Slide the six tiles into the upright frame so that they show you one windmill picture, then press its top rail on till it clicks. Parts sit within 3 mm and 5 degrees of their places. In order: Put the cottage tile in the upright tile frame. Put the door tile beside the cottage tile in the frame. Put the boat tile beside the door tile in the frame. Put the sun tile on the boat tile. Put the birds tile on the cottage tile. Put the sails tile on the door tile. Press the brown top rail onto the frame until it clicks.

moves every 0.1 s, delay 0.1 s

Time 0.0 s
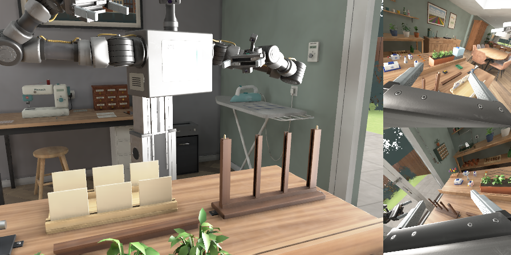C513 R447468479584530454447523419110e344489525 L544505528460512409409504540110e623516625

hold
R499502499501500500500
R496510496505502501500
R491523492513504503500
R484539488522507504500e495492515
R475554486529511506500e494486522
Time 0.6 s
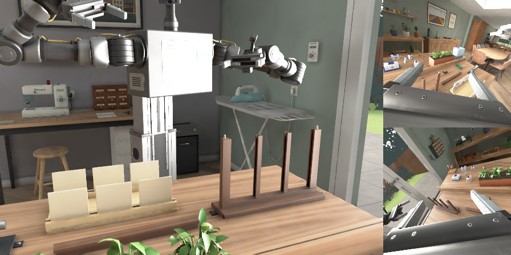C513 R445475477581537455443532424110e343489526 L544505528460512409409504540110e623516625

R465566489536515507500e493480528
R454574496541519508500e495474531
R443578507545523509500e497467534
R434577519546527510500e501462534
R428568532546530511500e505457531
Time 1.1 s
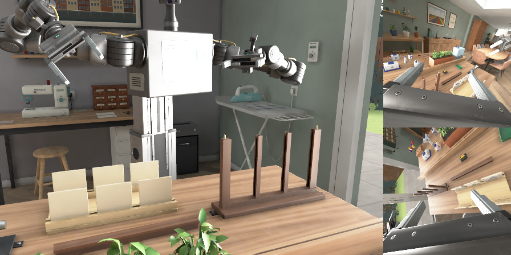C513 R422511475562573472421559480110e341478541 L544505528460512409409504540110e623516625

R426556542544532511500e509453529
R427542550540532512500e513451526
R433528552535531512500e516453521
R442515550529529511500e519457515
R453506544523525510500e517465513
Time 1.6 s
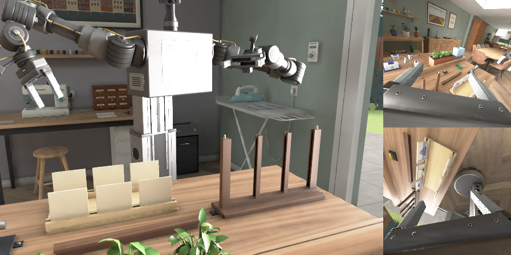C513 R386534498539592504425529560110e345456555 L544505528460512409409504540110e623516625

R465500535517519508500e515472508
R477498524512512506500e511481503
R488499512506506504500e506490500
Re502497499
R500500500
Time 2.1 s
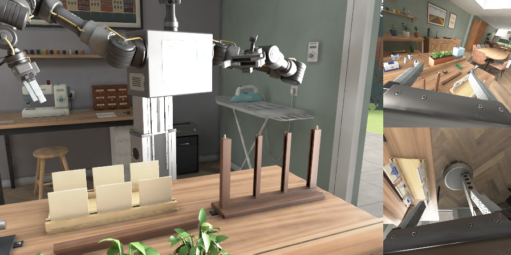C513 R373534511532593516442506581110e352443560 L544505528460512409409504540110e623516625

R500500500500500500500
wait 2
B492500494
B478500483
B461501469
B450502460
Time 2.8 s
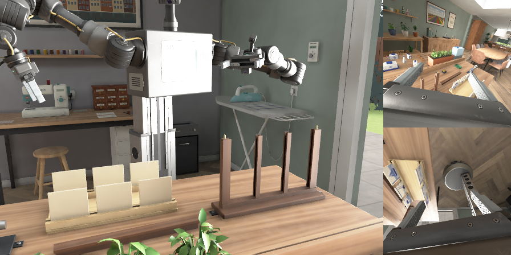C513 R370534515532593516443505582110e349443565 L542506528459512410409504542110e621516625

R494500507 L493496506 B445502457
B447502460
B457501468
L506503496 B471501478
R505499495 B488500492
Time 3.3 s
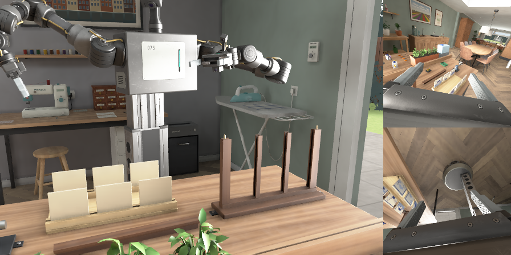C513 R340534554535593510456507589110e328443604 L511504543446512416416505554110e606516624

L504502496 B498500503
L503502496 B501500514
B501500523
R500500501 B500500531
R500499502 B500500539
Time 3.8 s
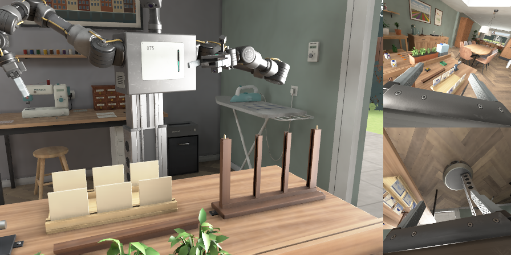C513 R341534552534593512454506589110e327443604 L513505544448512416415504553110e605516630

B500500547
L502500499 B500500554
R502500498 L502501499 B500500561
B500500567
B500500571
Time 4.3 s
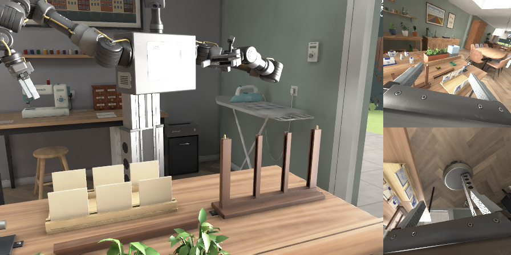C513 R358534534531593517439506579110e335443582 L529505557463512408407504537110e604516657

B500500576
R500500500 B500500580
L501500500 B500500583
B500500585
B500500586
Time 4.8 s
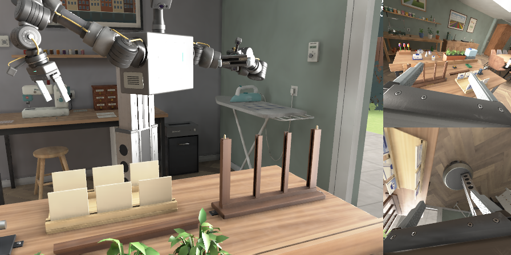C513 R391534512525593525420506559110e356443552 L549505582490512401401504510110e593516699

B500500586
B500500586
B500500583
B500500581
B500500577
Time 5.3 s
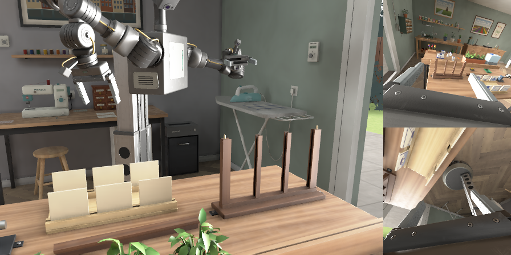C513 R433534499516593532405506531110e388443526 L562505614521512403402504479110e568516739

B500500573
B500500567
B500500561
B500500554
R499500500 L499499499 B500500548
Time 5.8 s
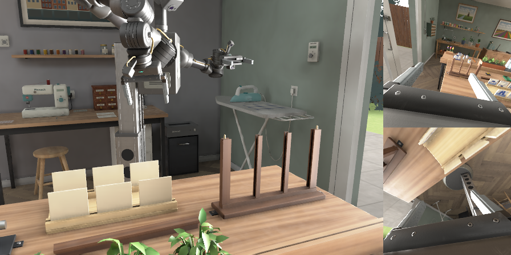C513 R470534499508593535400506506110e419443513 L565505643545512412411504455110e539516765

B500500541
B500500532
L500500499 B500500524
R499500499 B500500514
R498500499 B500500506
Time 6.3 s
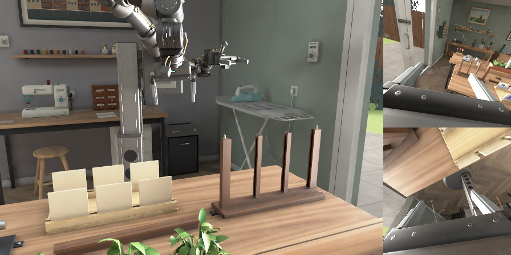C513 R489534503503593536400506492110e436443510 L563505658557512419418504443110e521516776

L500500499
hold
hold
hold
R500500500
R499503496499503501500
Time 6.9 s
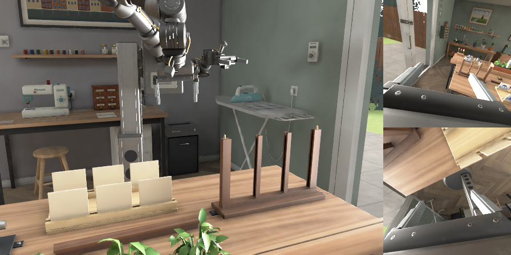C513 R490534503502593536401506491110e438443510 L563505659558512419419504442110e520516776

R498511486497512502500
R495522473494523503500e490520493
R491533461492534505500e486532489
R485543453491542507500e486539487
R480551449490548509500e486544487
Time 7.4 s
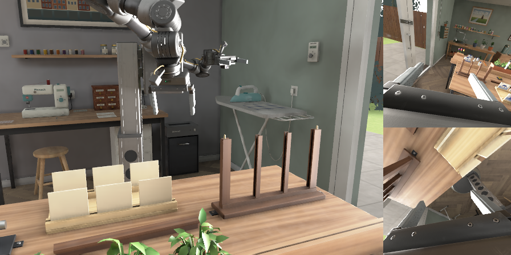C513 R487544491508596526404501527110e434450507 L563505659558512419419504442110e520516776

R476554451489550510500e488546488
R475552458490547511500e493545488
R476547466491541510500e497538490
R479538475492532508500e498531493
R485525484494521506500
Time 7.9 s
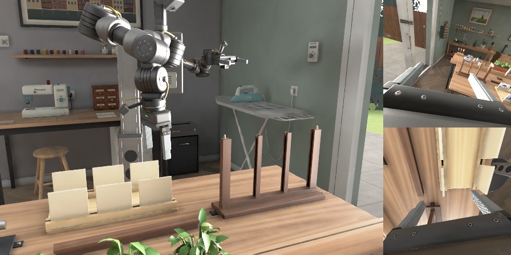C513 R475570470503600505453498588110e430472501 L563505659558512419419504442110e520516776

R493511493496510503500
R498503498
hold
R500500500500500500500
hold
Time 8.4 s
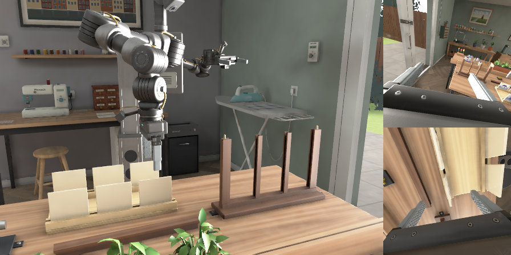C513 R473574467500600500465500594110e429477500 L563505659558512419419504442110e520516776

R499503500500500500460
R499513500500500500460
R498524500500500500460
R498531500500501500460
R499531500500501500460
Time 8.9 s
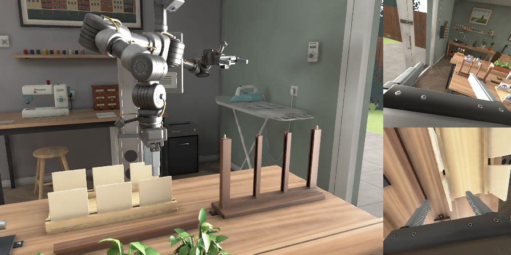C513 R472581467500600500465500594080e430480499 L563505659558512419419504442110e520516776

R500524500500500500471
R500515500
hold
R500501501
hold
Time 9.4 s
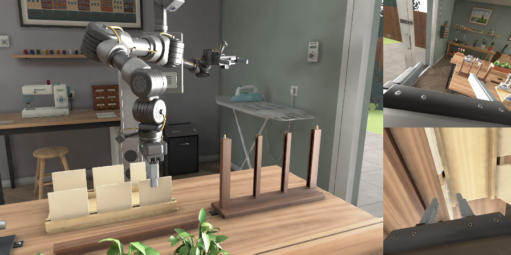C513 R472590467500600500466500594044e431487497 L563505659558512419419504442110e520516776

hold
R500500500500500500460
R500500500500500500460
R500499500500500500460
R500499500500500500464
hold
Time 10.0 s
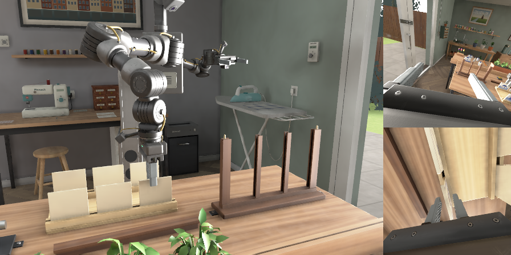C513 R472590467500600500466500594021e431487497 L563505659558512419419504442110e520516776

hold
hold
R500492500
R500480500e497490503
R502464500e496480505
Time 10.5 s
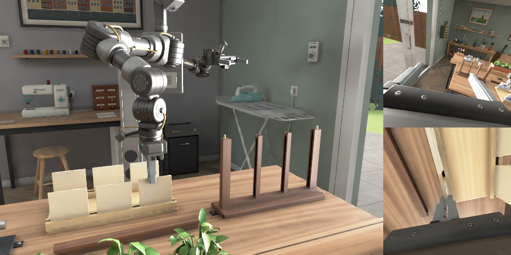C513 R472588467500600500466500594007e431486497 L563505659558512419419504442110e520516776

R505452501e497473506
R511447501
R518447500e511462502
R524450499e518460500
R530452499501500499500e520466499
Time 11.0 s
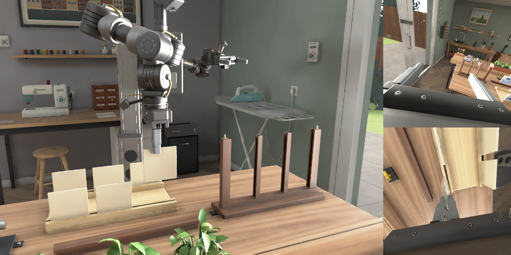C513 R477563467500600500466500594007e431472500 L563505659558512419419504442110e520516776

R533454499e523466500
R533455499501500498500e526466501
R534456500e525470501
R535456500e526474501
R537459500500500498500e530470504
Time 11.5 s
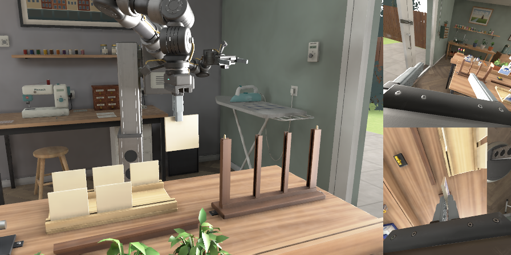C513 R494540466502600501466500594007e443454500 L563505659558512419419504442110e520516776

R541463502501499498500e532473503
R546470504e534482499
R551478507e537489496
R554488509500500499500e541489498
R554496510500500498500e541493497
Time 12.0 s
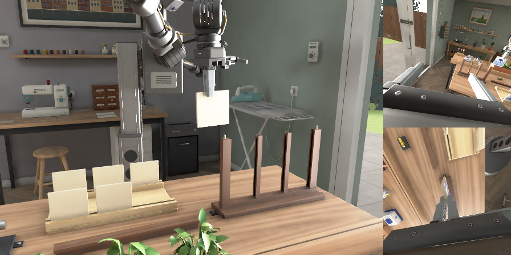C513 R517524468503600502465500594007e461443500 L563505659558512419419504442110e520516776

R550506510
R542514509
R528518506
R513515503
R503509500
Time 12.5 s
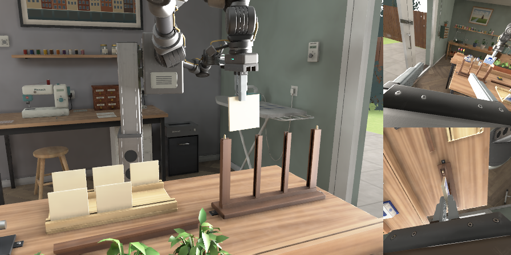C513 R538530472505600502465500594007e479444497 L563505659558512419419504442110e520516776

R499504501
hold
hold
hold
hold
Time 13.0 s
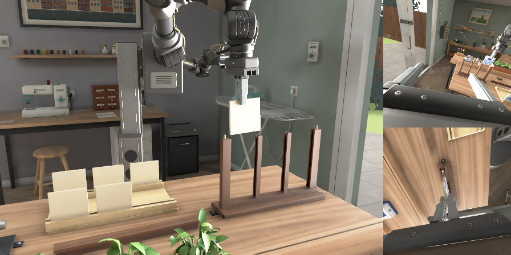C513 R538532473505600502465500594007e479446496 L563505659558512419419504442110e520516776

hold
R498502499
R497505498
R497508497501501500500
R497509498
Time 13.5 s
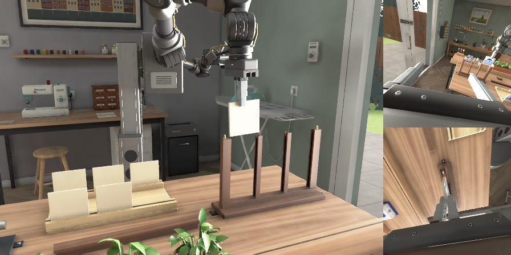C513 R537533472505600502465500594007e479447495 L563505659558512419419504442110e520516776

R497511499500500501500
R499514500
R501521501499500503500
R503530502498500505500
R502539501
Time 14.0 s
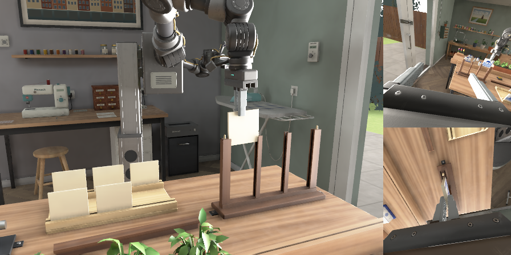C513 R537541472502600502465499594007e480451493 L563505659558512419419504442110e520516776

R501544500
R500547500
R499549500
R500550500
R500549500
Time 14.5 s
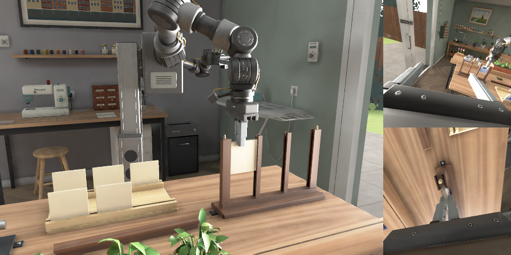C513 R538565472500600501465499594007e486463488 L563505659558512419419504442110e520516776

R500544500
R499536500
R500525500
R500516500
R500507500
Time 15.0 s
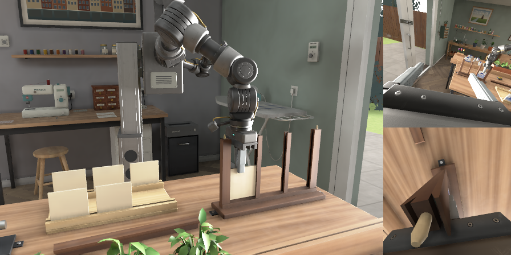C513 R538584472500600501465499594007e491475486 L563505659558512419419504442110e520516776

hold
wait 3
R500500501
hold
hold
hold
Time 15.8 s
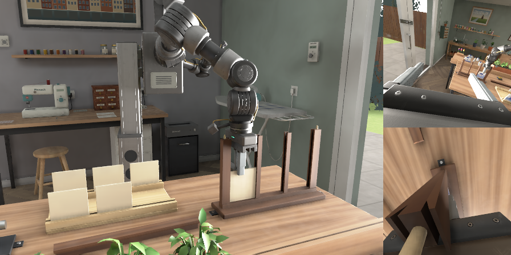C513 R538585472500600500465500594007e491476486 L563505659558512419419504442110e520516776

R501500500500500500538
hold
hold
hold
hold
hold
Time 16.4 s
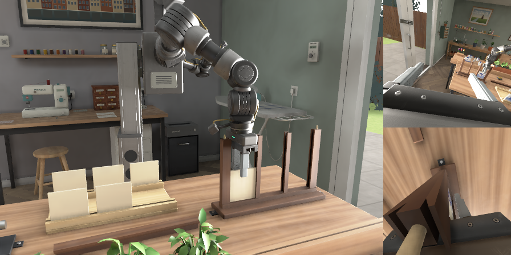C513 R538585472500600500465500594043e492476485 L563505659558512419419504442110e520516776

R499492500
R499479500
R500463500
R500450501
R499442501
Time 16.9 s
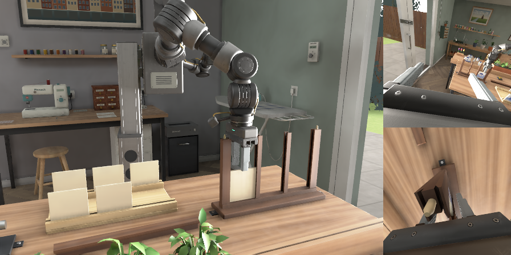C513 R538577472500600500465500594045e489471486 L563505659558512419419504442110e520516776

R499440501
R491447501
R477457503
R461474504
R449491506
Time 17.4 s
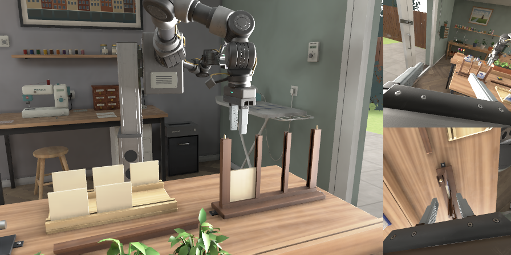C513 R534550473500600500465500594045e480455491 L563505659558512419419504442110e520516776

R443506508
R443513510
R445516513
R447517517
R449519521
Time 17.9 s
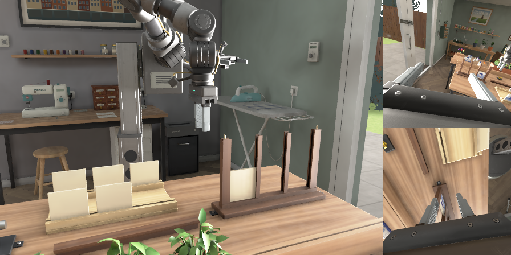C513 R507552477500600500465500594045e458449497 L563505659558512419419504442110e520516776

R451521524
R452522527
R454522528
R455523528
R455524529
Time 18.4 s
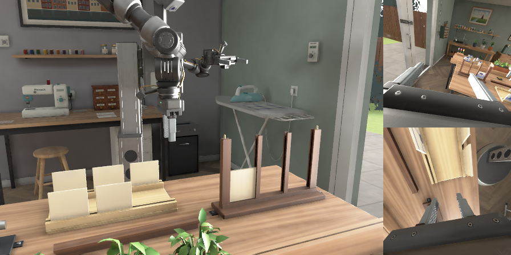C513 R484562488500600500465500594045e439450504 L563505659558512419419504442110e520516776

R456524529e477504513
R458525527e490497509
R467524520e501497501
R480521512e507502494
R491515505e508504492
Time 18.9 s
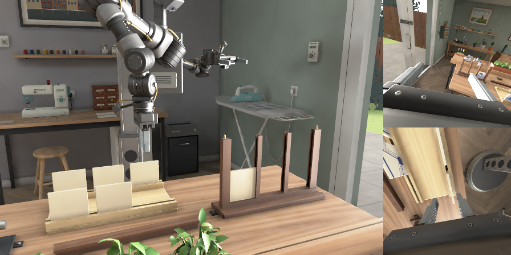C513 R461576503500600500465500594045e430452509 L563505659558512419419504442110e520516776

hold
hold
hold
hold
R500509500e506506493
